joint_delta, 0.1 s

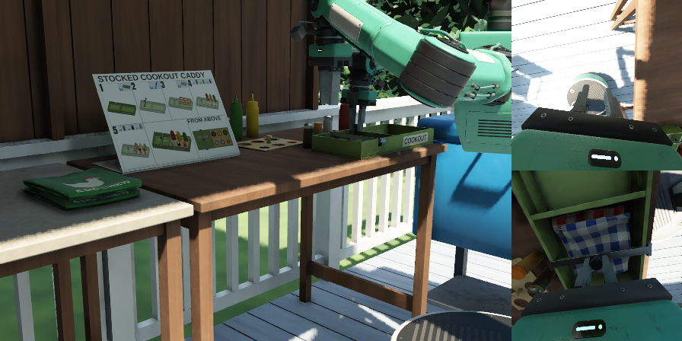R joints 104 53 -104 126 -86 80 7, 463 -202 883, 4 4 -100, -91 42 -2, 21. L joints 102 80 -75 124 -72 111 -87, 403 400 1027, -1 0 -100, 71 -70 0, 30. Torso joints 517. Base. Camera 83 1650 1142, 36 -91 -21, -93 -37 0

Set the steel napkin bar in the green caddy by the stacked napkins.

R501495499497502506501492 B500500500
